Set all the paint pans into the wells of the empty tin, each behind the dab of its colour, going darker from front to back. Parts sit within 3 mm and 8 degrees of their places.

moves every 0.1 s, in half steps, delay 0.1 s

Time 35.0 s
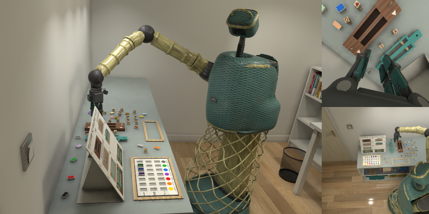C522 R417672609501600500560500420034e482558697

R439550490500494502500
R457556490500494502500
R475552491500494502500
R491542496
R498534498
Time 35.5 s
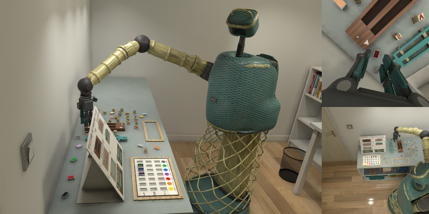C522 R405685607501600500565500424034e476574689

R500524498
R500516498
R500508500
R502504500
hold
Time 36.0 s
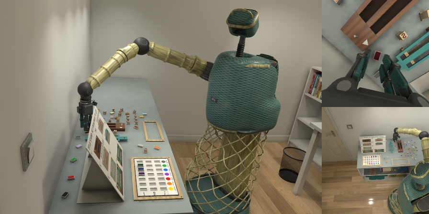C522 R404691607500600500565500424034e475577687

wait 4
R502502498500500500493
R505506497
R507516497e498510502
R507522497e496516501
R502528498
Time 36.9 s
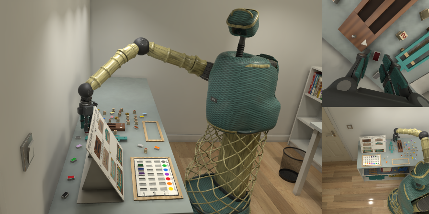C522 R405693607500600500565500424034e475578687

R500528500
R502520500
R502510500
hold
R500500498
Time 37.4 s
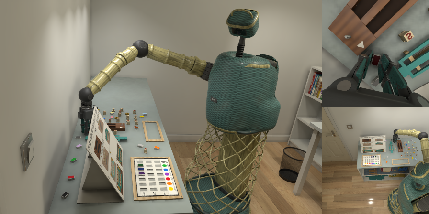C522 R406699607500600500565500424027e474582686

R500500498500500500473
hold
R500498500
hold
hold
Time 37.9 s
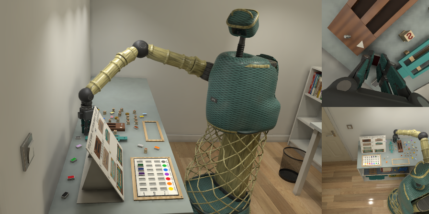C522 R405699607500600500565500424018e474582686

hold
R502490500
R502480500
R500464500
R500450498
R502430498500502500500
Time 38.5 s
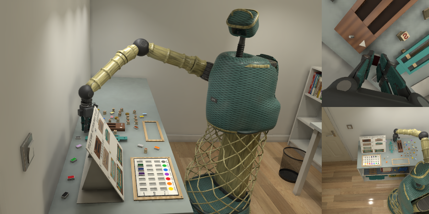C522 R405692607500600500565500424018e475577687

R504416501500504500500e511456518
R506400501500506500500e514450521
R508392500500506498500e519444516
R515386497500508498500e524440515
R521388498502508500500e528438515
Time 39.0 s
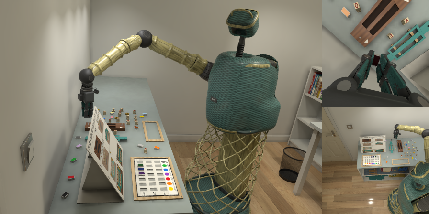C522 R407668607500600499561499421018e479566691

R529394497502508500500e530438516
R540406495500508498500e528442515
R553424490500506498500e530444514
R565444482500506498500e531448508
R571468460500508500500e527460489
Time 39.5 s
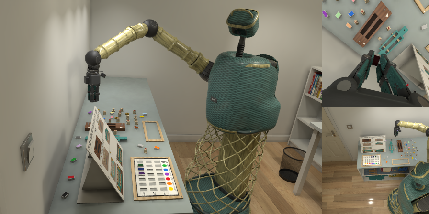C522 R418643605500600500556500417018e487549696

R568488440500508500500e518476467
R567500423502506498500e518484448
R569502413500506498500e518486438
R572500408500508500500e523486433
R577498403500510500500e525488430
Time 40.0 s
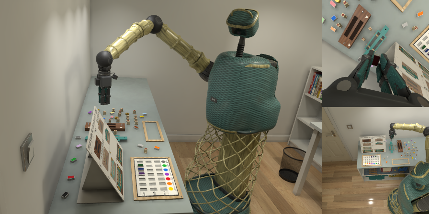C522 R437640587500600500549500413018e493541686

R580498399500510500500e529490424
R580500397498508500500e531494424
R582500397498508500500e533496423
R582498399500510500500e535500421
R578498401500510500500e535502421
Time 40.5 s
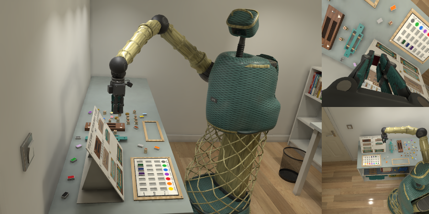C522 R459640559500600500541500409018e502539665

R577500403498510500500e537506422
R575498406498508500500e538508426
R572498410500508500500e538512428
R567498415500508500500
R564502418498506500500
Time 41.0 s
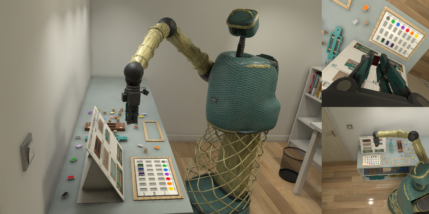C522 R480640534500600501533501406018e512541643

R558506419498506500500
R550514420498508500500e531536433
R538542426500508500500e520550437
R526572438500508500500
R516592456498508500500
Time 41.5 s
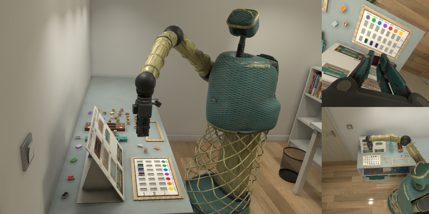C522 R494646513501600501527501404018e522550625

R512602470498508502500
R506604481498508502500
R505604487498508500500e491560474
R501600492500506500500e490560478
R501588496500506502500e495548483
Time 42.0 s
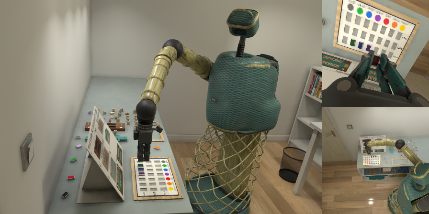C522 R496677505501600501519501402018e522570612

R500572498
R500560500500504502500e489538494
R500548502e479538502
R500536502e483528505
R500524500e494518499
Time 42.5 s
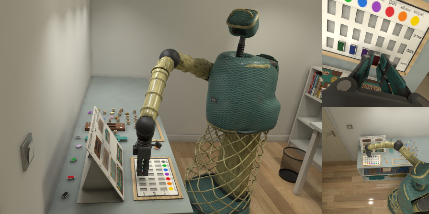C522 R496692505500600501516501401018e520579610

R502516500
R500510500
hold
R500500500
hold
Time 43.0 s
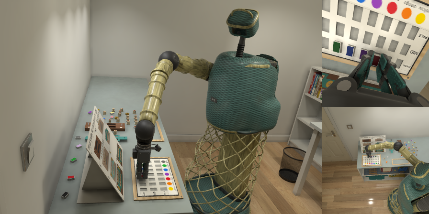C522 R496695505500600500516500401018e519582609

hold
hold
hold
R502504500
R502508500
R502510500
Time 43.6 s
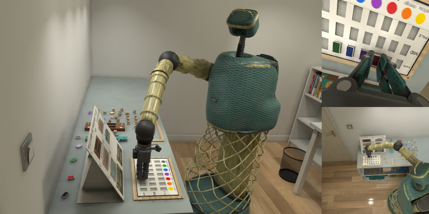C522 R497696505500600500516500401018e519582609

R500510500
R500512500
R500512500
R502508500
hold
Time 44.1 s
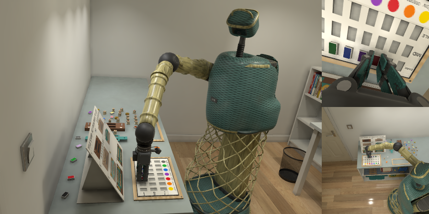C522 R496698505500600500516500401018e519584609

hold
R500504500500500498510
R500504500500500500505
R500504500500500500500
hold
hold
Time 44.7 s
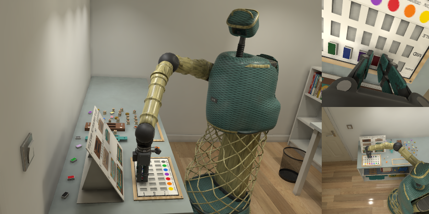C522 R496699505500600500516500401023e519584609

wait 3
R502494500
R502484500
R500470502
R499460506500502500511
R496448520500506500500
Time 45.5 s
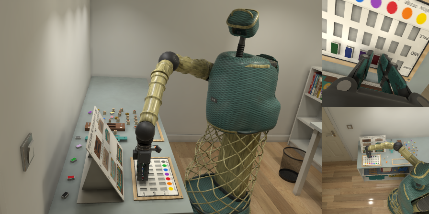C522 R497696505501600500516500401023e519582609

R495442536500510500500e489440535
R492444562500514500500e480426553
R490456584500516500500
R487470601500518500500
R487484614500520498500
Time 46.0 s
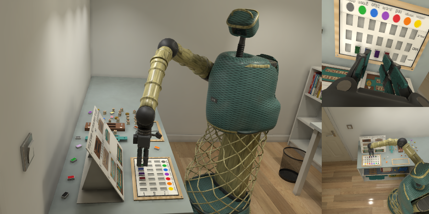C522 R495682518500600500505500400034e516564620

R483494621500522498500e480432576
R483498625502522498500e482438576
R482500627502522498500e486444573
R485500625502524498500e491446571
R485500625502524498500e493450572
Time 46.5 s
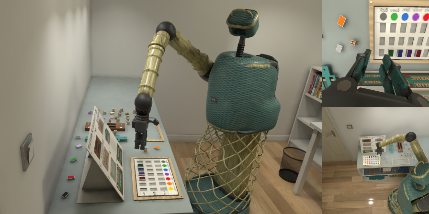C522 R490680551500600499485499401034e512544641

R482500627502522500500e495452570
R483500625502522500500e497456569
R485500625502522498500e499460569
R485500623502522498500e502464567
R483500623502522500500e502466567
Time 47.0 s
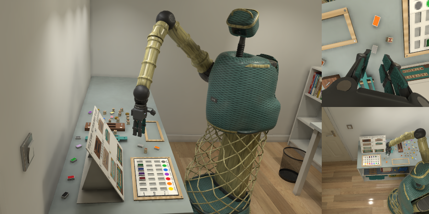C522 R485680585500600499464499407034e510531660

R483500621502522500500
R486500615502520500500
R486504607502518500500
R487506601502518498500e497486557
R487512591502516498500e495492550
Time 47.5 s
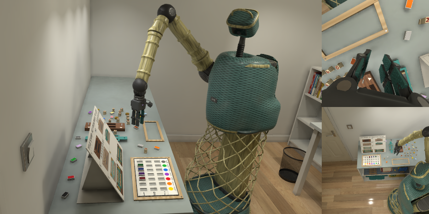C522 R481680618500600499446499416034e511523678

R489516581500514500500e495496536
R492522562502512500500e495500517
R495526546502510500500
R495528528
R497528514
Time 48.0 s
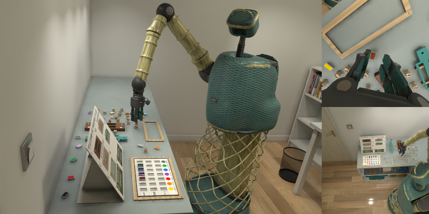C522 R478685638500600500436500423034e509522687

R501522504
R500514500
R500508500
hold
hold
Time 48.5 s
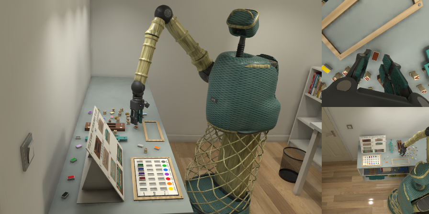C522 R477691640500600500436500423034e507525684

R500500498
hold
hold
hold
R504514499500502500493
R504528499
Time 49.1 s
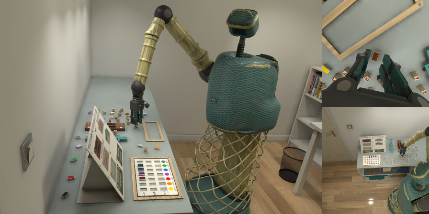C522 R477691639500600500436500424034e507526683

R502532498
R500528498
R502520498
R500510498
hold
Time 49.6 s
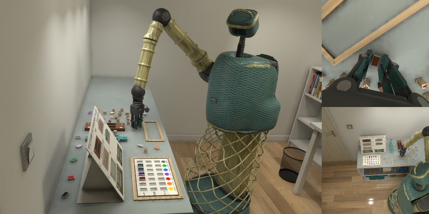C522 R478698639501600500435500424027e504530678

hold
R502500500500500500473
hold
hold
hold
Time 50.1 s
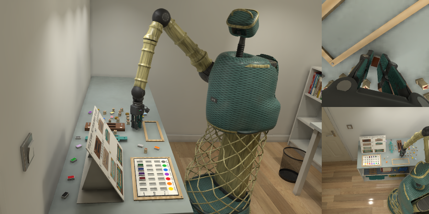C522 R478699639500600500435500424019e504530678

hold
hold
R500492500
R500484500e506490511
R500472498e511482518
R501460494e516476523
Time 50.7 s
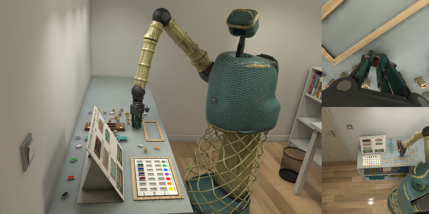C522 R478697639500600500435500424018e505529679

R504450480500496500500e520472524
R507446465500492500500e521474518
R509448441502486500500e518480499
R510456416500484500500e514490480
R513472399500482500500e507504461
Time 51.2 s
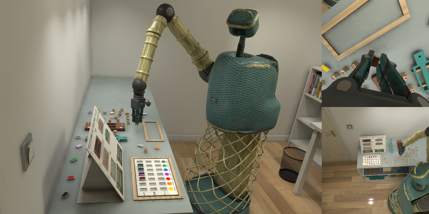C522 R479684631500600500440500420018e510522683

R515486389500480500500e501516449
R516494383500480500500e497524440
R517498379498480500500
R517500377498480500500
R517500375498480500500
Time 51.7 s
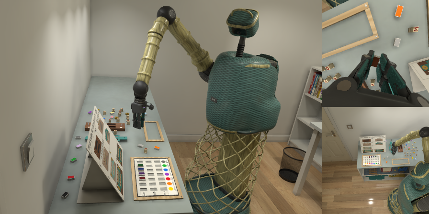C522 R483680601500600501456501410018e511527668

R517500377498480500500e496540436
R517500379498480500500e495544438
R515500377498480500500e500546435
R517500377498480500500e502548433
R517500375498480500500e505550430
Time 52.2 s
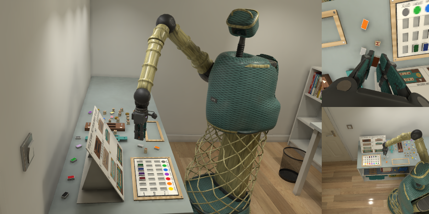C522 R488680567501600501473501404018e511538649

R517500379498480502500e509552430
R514500381500480502500e511558431
R514500381500480502500e513562429
R516502383498480500500
R515504387498480500500
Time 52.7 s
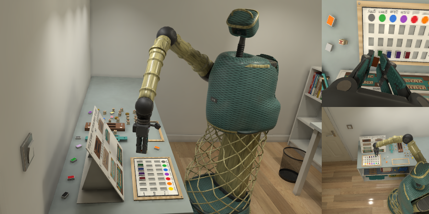C522 R493680533501600501493502400018e514554629

R514508395498482502500
R512514403498484502500
R512522415498486502500e521578445
R509532429498486502500
R505540450498488502500
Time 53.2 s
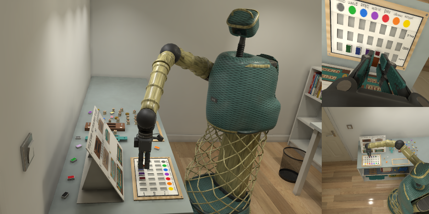C522 R498683505501600501509501400018e520574611

R502540466498492502500e502560476
R499536484e489548492
R499532494e493532495
R500524500500500500500e496520497
R502514500
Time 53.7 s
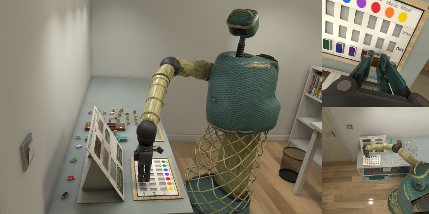C522 R499693496501600500515500401018e521589605

R500508500
hold
R500502500
hold
hold
hold
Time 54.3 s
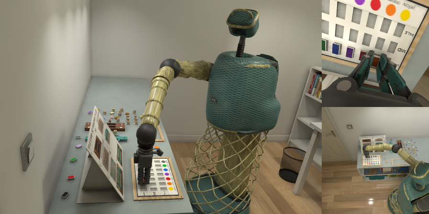C522 R499695496501600501516501401018e521591605

hold
R502504500
R502508500
R500510502
R500510502
R500510500
R500510500
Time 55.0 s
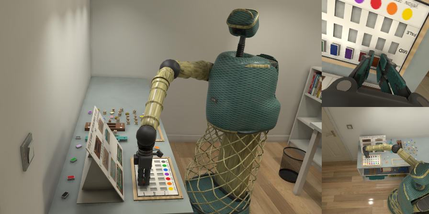C522 R499697496501600501516500401018e521592604

hold
hold
R500504500500500500510
R500504500500500500505
hold
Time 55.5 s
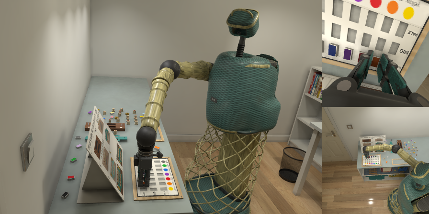C522 R499699496501600500516500401028e521593604

hold
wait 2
R500492500
R502482500
R502470502
R501460506500498500511
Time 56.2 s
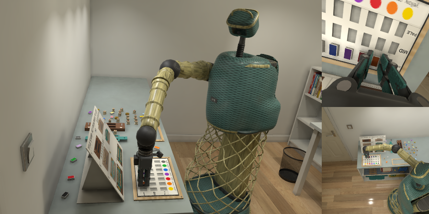C522 R499697496501600500516500401023e521592604

R496450520500494500500
R495444536500492500500
R493448558500488500500e468430553
R492458574500486498500e459430566
R487472589500484498500e458432573
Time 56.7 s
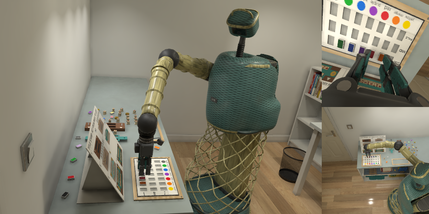C522 R498683506500600500523500403034e515573616

R483484599500484500500e457436577
R474492605500484498500e454450581
R462496605502482498500e454462581
R454502605502482498500e454472583
R449502606500482498500e453474587
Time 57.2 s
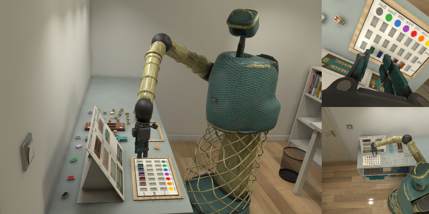C522 R492680530500600500537500407034e505561634

R446500612500482500500e456476593
R446500616502480500500e458480596
R448500616502480498500e459486598
R443500618502480500500e462488603
R445502618502480500500e469492602
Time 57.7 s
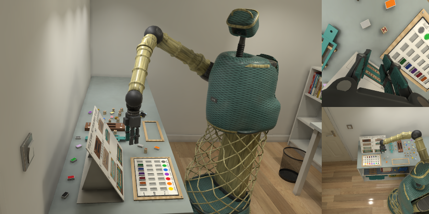C522 R477680561500600500553499415034e493554660

R445500618500480500500e472494605
R446500616500480500500e474496605
R446500616502480500500e478502606
R443500618502480500500e482504607
R446500616502480498500e486508605
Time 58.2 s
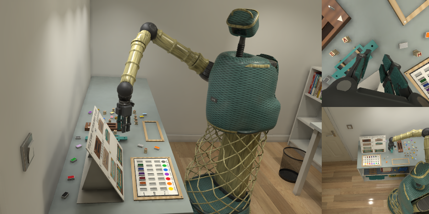C522 R461680594500600499569500427034e485553689

R446498616502480500500e493508604
R448502616502480500500e496514605
R446500616500480500500e499516604
R445500618502480500500e503518604
R448500614502480500500e506522599
